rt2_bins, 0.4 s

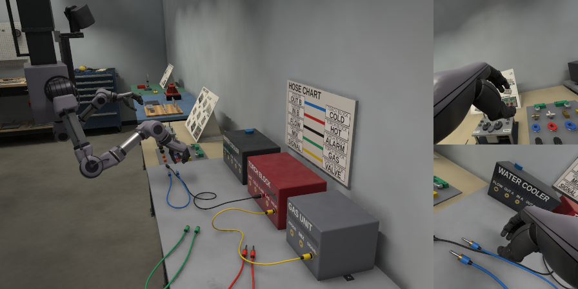R 503 -357 99, 6 16 -98, 98 -20 2, 22, tips 15 28 124, 22 66 126, 5 65 125, -11 40 66, -27 38 59. L 492 260 259, 58 -35 -74, -81 -12 -58, 41, tips 15 -19 124, 23 -75 125, 5 -74 125, -13 -75 122, -34 -75 109. Base. Camera -71 -1889 726, 43 84 -32, 88 -46 -3

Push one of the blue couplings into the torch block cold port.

0 127 138 115 128 127 129 196 128 128 128 128 128 128 128 128 128 128 128 128 128 128 128 128 128 128 128 128 128 146 128 128 128 128 128 128 128 128 128 128 128 128 128 128 128 128 128 128
